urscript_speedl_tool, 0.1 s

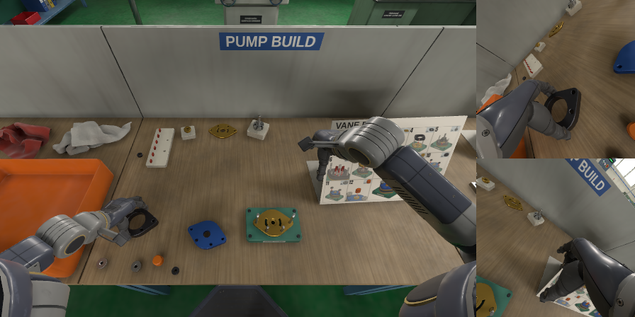R 219 482 355, 0 100 0, 2 0 100, 65, tips 15 -8 124, 15 101 125, 6 43 74, -10 40 66, -21 39 60. L -323 657 242, 1 100 0, -21 0 -98, 83, tips 15 2 126, 24 -96 126, 6 -96 125, -10 -42 56, -22 -41 51. Base. Head 0 53. Camera 705, 0 80 60, 100 0 0

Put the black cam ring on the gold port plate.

speedl(in_tool([0.000, 0.000, 0.000, 0.00, 0.00, 0.00]), a=5) # right
rq_move(84) # right
set_thumb([0.000, 0.000, 0.000]) # right
set_index([0.000, 0.000, 0.000]) # right
set_middle([0.000, 0.000, 0.000]) # right
set_ring([0.000, 0.000, 0.000]) # right
set_little([0.000, 0.000, 0.000]) # right
speedl(in_tool([-0.003, 0.001, -0.050, 0.00, 0.00, 0.00]), a=5) # left
rq_move(74) # left
set_thumb([0.000, 0.000, 0.000]) # left
set_index([0.000, 0.000, 0.000]) # left
set_middle([0.000, 0.000, 0.000]) # left
set_ring([0.000, 0.000, 0.000]) # left
set_little([0.000, 0.000, 0.000]) # left
set_base([0.000, 0.000, 0.00])
set_head([0.00, 0.00])
